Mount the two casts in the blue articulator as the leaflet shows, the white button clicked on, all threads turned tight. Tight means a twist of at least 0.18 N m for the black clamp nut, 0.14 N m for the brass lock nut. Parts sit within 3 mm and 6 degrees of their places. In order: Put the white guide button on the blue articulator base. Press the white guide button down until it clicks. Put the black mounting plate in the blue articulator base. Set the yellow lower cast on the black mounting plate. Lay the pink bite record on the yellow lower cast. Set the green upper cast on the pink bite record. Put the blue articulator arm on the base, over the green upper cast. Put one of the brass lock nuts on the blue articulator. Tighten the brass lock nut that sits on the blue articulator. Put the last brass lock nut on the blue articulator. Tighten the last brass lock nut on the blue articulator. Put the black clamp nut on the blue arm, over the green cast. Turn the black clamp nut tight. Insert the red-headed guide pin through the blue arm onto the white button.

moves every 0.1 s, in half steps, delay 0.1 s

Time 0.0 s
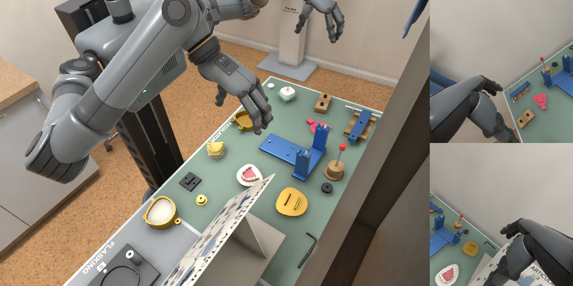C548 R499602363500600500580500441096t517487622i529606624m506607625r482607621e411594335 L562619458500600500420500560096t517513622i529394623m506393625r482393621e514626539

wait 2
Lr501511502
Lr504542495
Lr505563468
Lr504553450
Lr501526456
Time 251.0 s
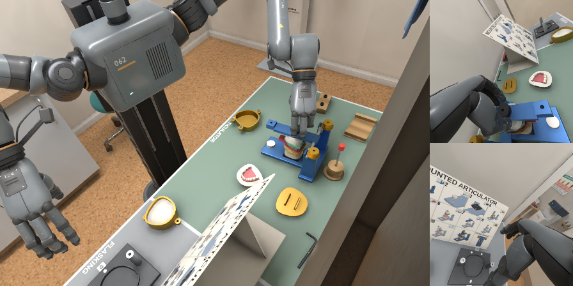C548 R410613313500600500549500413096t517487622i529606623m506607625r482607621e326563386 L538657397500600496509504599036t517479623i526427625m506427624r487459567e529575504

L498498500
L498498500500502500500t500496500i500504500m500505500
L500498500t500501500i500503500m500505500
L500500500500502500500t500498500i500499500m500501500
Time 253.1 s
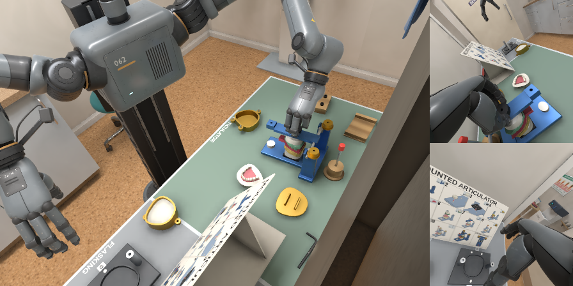C548 R410613313500600500549500413096t517487622i529606623m506607625r482607621e326563386 L538657398498600496556505583022t517473623i525435624m506434624r486457556e533578497

L500496500500468500500t502473490m500513494
L500496500500474500500
L500496500500488500500
L500496500m500514494
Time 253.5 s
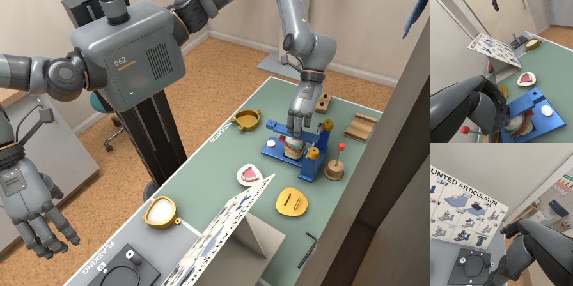C548 R410613313500600500549500413096t517487622i529606623m506607625r482607621e326563386 L538657398498600496541505591021t516472623i525435624m506433624r486457556e531577500

R502500500
hold
hold
L500502502
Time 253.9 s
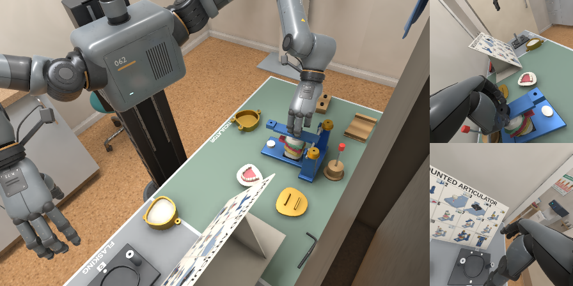C548 R410613313500600500549500413096t517487622i529606623m506607625r482607621e326563386 L538657398498600496541505591021t516472623i525435624m506434624r486457556e531577500

L500508502500504500500
L500508500500518500500
L500506502500534500500
L502506502502564500500
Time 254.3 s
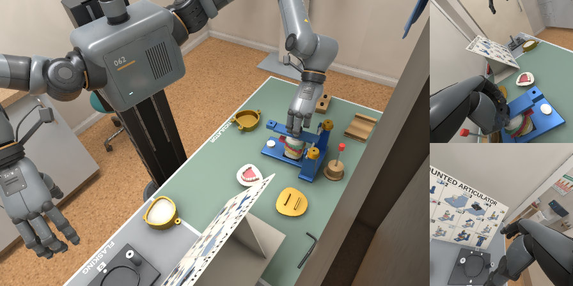C548 R410613313500600500549500413096t517487622i529606623m506607625r482607621e326563386 L538657398498600495549505587021t516472623i525435624m506434624r486457556e532578499

R500502498 L502506500502594500500t505473490i499513496
L502506498500608502500e519528403
L502506498500610502500
L502506498500610500500e502526397
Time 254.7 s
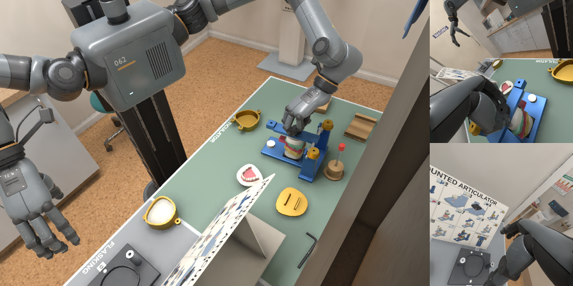C548 R410613313500600500549500413096t517487622i529606623m506607625r482607621e326563386 L539657398496600497593505535021t517472623i525435624m506434624r486457556e536583485

L500506498500610500500
L500506498502610500500e487520407
L500506498502604500500
L500506500502584500500t500472490i499514495m500513495
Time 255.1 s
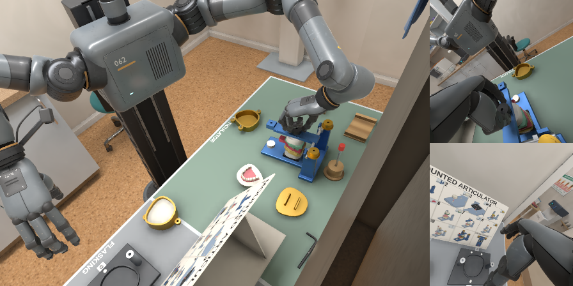C548 R410613313500600500549500413096t517487622i529606623m506607625r482607621e326563386 L539657397495600500590504456021t520472623i525434624m506435623r486457556e535588464

L500506500500558500500e490502469
L500506500500532500500
R502498502
L500506502t497472489i499516495
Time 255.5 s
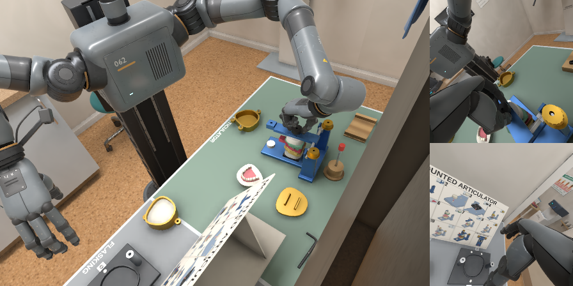C548 R409613313500600500549500413096t517487622i529606623m506607625r482607621e326564386 L539657397496600501569504427021t521472623i525434624m506435624r486457556e533588456

hold
R502500500 L500506502502506500500
L500506502500528500500
L498506502500548500500
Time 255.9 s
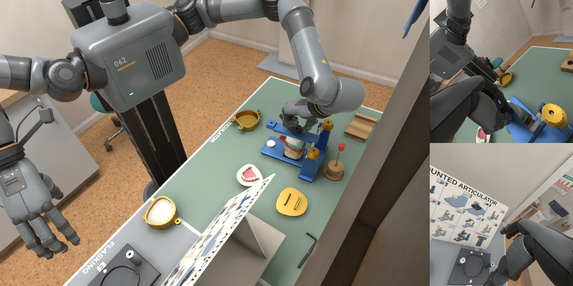C548 R410613313500600500549500413096t517487622i529606623m506607625r482607621e326564386 L539657397496600502566504425021t520472623i525434624m506435624r486457556e533588456

L498504502500538500500t496473489
hold
hold
L498506502502530500500
